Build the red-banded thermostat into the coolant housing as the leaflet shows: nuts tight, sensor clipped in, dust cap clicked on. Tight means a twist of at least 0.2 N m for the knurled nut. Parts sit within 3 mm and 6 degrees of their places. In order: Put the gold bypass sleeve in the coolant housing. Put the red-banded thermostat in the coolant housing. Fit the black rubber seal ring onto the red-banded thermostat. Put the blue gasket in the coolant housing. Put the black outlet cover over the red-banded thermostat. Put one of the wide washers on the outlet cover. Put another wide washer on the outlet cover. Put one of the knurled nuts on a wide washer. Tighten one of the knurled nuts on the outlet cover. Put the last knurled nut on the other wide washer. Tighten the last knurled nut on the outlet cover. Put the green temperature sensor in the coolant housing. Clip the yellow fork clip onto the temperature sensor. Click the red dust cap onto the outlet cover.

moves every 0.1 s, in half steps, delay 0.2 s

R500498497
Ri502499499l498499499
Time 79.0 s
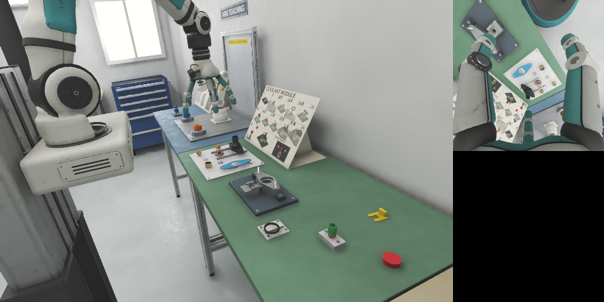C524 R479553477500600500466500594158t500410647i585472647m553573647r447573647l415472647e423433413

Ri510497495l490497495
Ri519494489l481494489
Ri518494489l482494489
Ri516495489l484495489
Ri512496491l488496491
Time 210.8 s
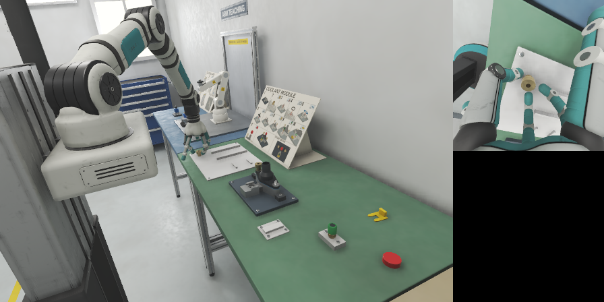C524 R454622539500600500598500482040t500472647i613463629m517523647r483523646l388463630e440486469

Rt500502500m499499500r500499500
Rt500505500m497496500r502496500
Rt500505500
Rt500505500m497496500r503496500
Rt500505500m497496500r503496500
Rt500505500m497496500r503496500
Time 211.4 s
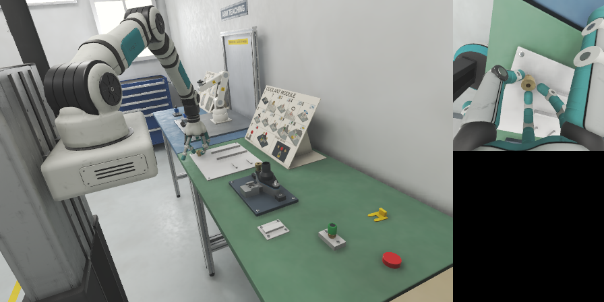C524 R454622539500600500598500482031t500477647i613463629m514519647r485520646l388463630e440486469

Rt500505500m497496500r503496500
Rt500501500r503496500
Rt500502499m499498499r501500500
Rt500505497m497496497r502498498l501500500
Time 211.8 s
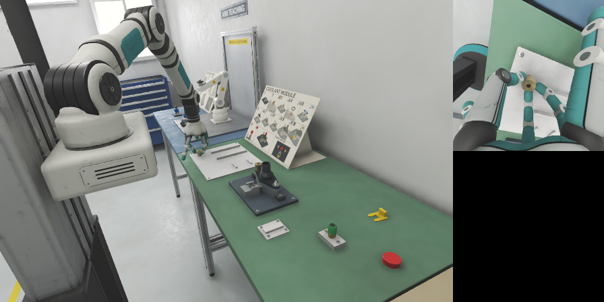C524 R454622539500600500598500482024t500480648i613463629m512516648r488516647l388463630e440486469

R497500497t500509495i497501503m496494496r504495496l503501503
Rt500510495i493502506m495493496r505493496l506502505
Ri493502506l506502505
R500498497i493502505m495493496l506502505
Ri494502505l506502505
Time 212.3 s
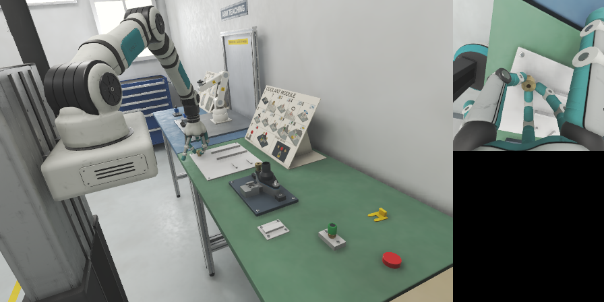C524 R454623539500600500598500482022t500482646i608465633m512516647r489516646l392465633e440487469

Ri494502504l506502504
Ri494502504l506502504
R501496496t500506497m496495497r502496498l506502504
R507484485503500500500i495502503l506502504
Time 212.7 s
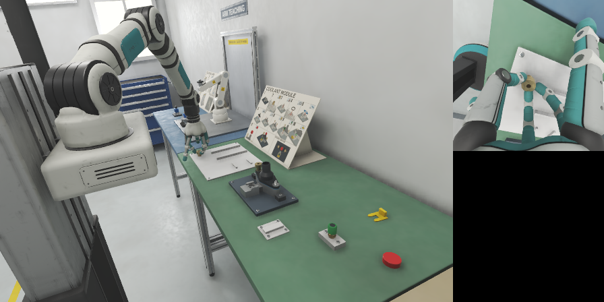C524 R454623539500600500598500482022t500482646i601467639m512516647r489516646l399467639e440487469

R519472471i495502503
R537466447
R552466423
R562466408t500508497i497501501m496493497r504495497
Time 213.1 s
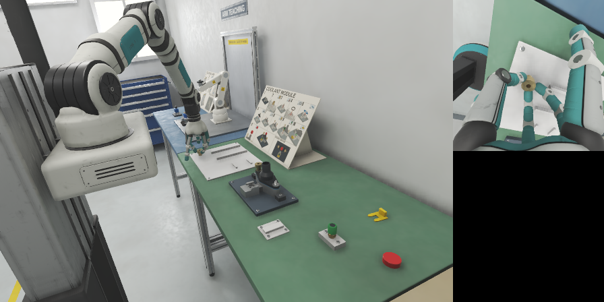C524 R457619535500600501598500482022t500481647i595469643m511516647r488516646l405469643e442480465

R569466404t500509496m496493496r504494496
R570466402i497501501r505494496l501501500
R568468401i497501501m495493496
R568468401r504494497l502501501
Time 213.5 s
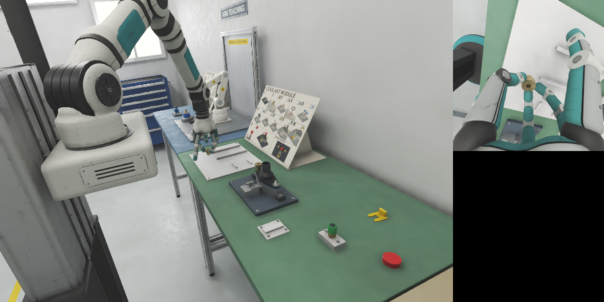C524 R471612516500600501598501482022t500482647i591470644m511516647r488515646l406469643e451467455

R568468401l503501501
R567468402
R568468401
R568468401
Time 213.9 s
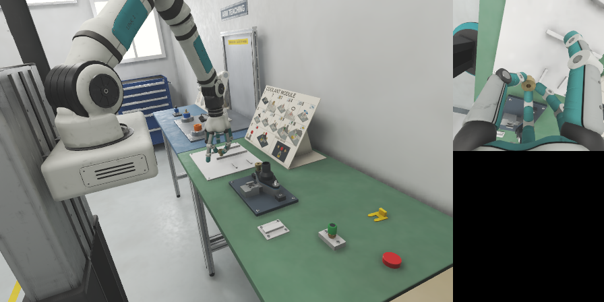C524 R486606495500600501598501482022t500482647i589471645m511516647r489516646l409471644e458458442

R568468401
R569468404
R569468404
R570468402
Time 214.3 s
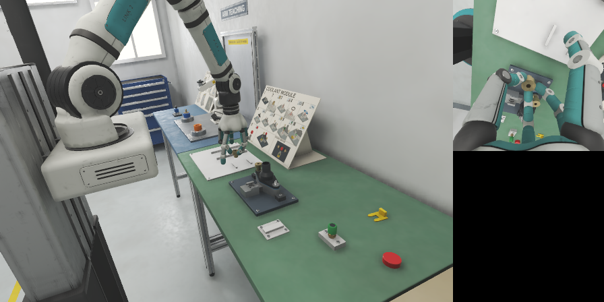C524 R502599474500600501598501482022t500482647i589471645m511516647r489516646l410471645e464451429

R570470399
R570478399
R567494402
R557526420
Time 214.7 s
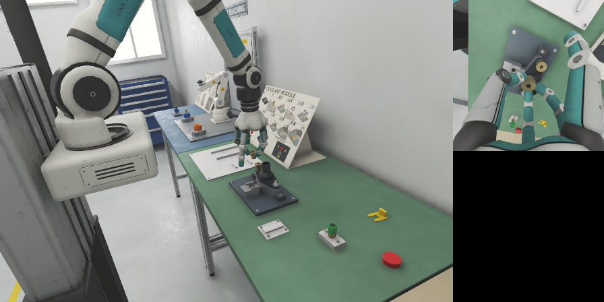C524 R517593453500600502598501482022t500482647i589471645m511516647r489516646l410471645e469448416

R541556443
R523562470
R506548490
R498524499
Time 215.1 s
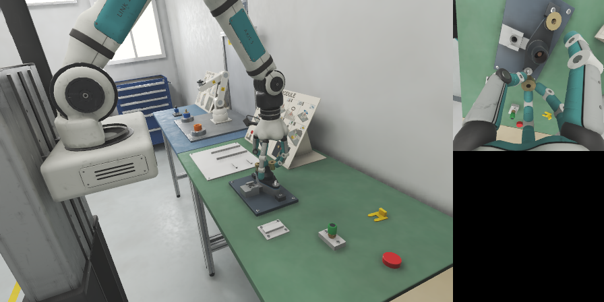C524 R528601438499600501598501482022t500482647i589471645m511516647r488516646l410471645e479454413

hold
hold
R500498497
hold
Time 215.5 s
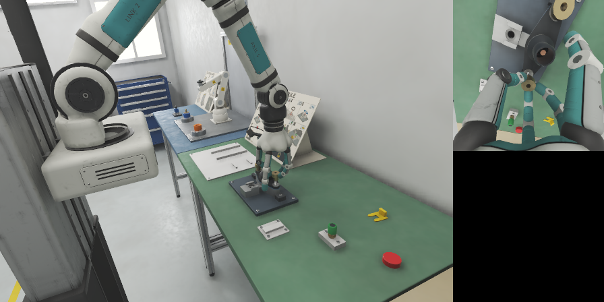C524 R529606438500600501598500482022t500482647i589471645m511516647r488516646l410471645e481456414

R500500497498498499500
R498502499
R498506499
R500508497m496493496l501500501
R500508497
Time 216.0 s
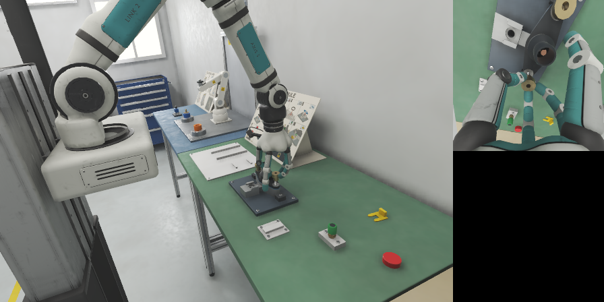C524 R529606438500600500598500483022t500482647i589471645m511516647r488516646l410471645e481456415

R500508497
R500508497
R500508497
hold
